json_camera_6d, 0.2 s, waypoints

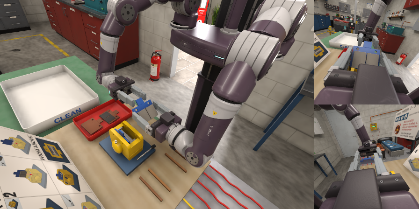R -70 -20 568, 70 45 -56, -71 43 -55, 44. L -38 22 558, -69 -51 51, 72 -43 55, 84. Base. Camera 602, 7 -75 -66
{"right": {"position": [-0.070, -0.020, 0.568], "rotation": [0.005, -0.784, -0.621, -0.713, 0.432, -0.552], "gripper": 0.044}, "left": {"position": [-0.038, 0.022, 0.558], "rotation": [0.063, -0.749, -0.660, 0.716, -0.427, 0.552], "gripper": 0.084}, "base": [0.000, 0.000, 0.000]}

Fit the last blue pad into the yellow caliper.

{"right": {"position": [-0.068, -0.020, 0.566], "rotation": [0.005, -0.784, -0.620, -0.713, 0.432, -0.552], "gripper": 0.044}, "left": {"position": [-0.038, 0.022, 0.557], "rotation": [0.063, -0.748, -0.660, 0.716, -0.426, 0.552], "gripper": 0.074}, "base": [0.000, 0.000, 0.000]}
